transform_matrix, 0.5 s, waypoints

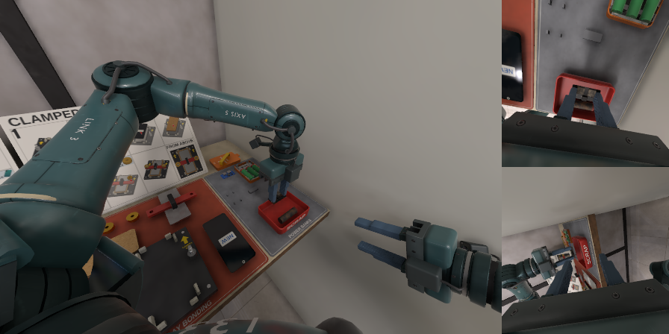R 393 -92 73, 42 80 -43, -20 -39 -90, 50. L 449 114 59, 0 1 -100, 89 -46 -1, 32. Base. Head 25 36. Camera 109 37 395, 74 35 -58, 43 -90 0
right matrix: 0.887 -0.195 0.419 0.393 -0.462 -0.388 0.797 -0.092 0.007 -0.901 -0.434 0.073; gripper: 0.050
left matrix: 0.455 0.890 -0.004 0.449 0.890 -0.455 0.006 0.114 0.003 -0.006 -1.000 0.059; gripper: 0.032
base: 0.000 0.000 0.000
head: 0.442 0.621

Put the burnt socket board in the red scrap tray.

right matrix: 0.887 -0.195 0.419 0.394 -0.462 -0.388 0.797 -0.092 0.007 -0.901 -0.435 0.073
left matrix: 0.454 0.891 -0.006 0.445 0.891 -0.454 0.003 0.110 0.000 -0.006 -1.000 0.053; gripper: 0.026
head: 0.440 0.620
